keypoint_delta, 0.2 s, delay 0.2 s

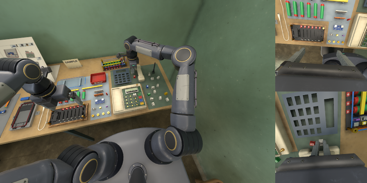R -38 571 554, 0 100 0, -18 0 98, 12. L -325 428 198, 0 100 0, 98 0 20, 110. Base. Head -12 57. Camera 606, 0 84 54, 100 0 0

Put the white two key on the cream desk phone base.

R496461405499500504500500495 L500500499500500501500500501 B500500500
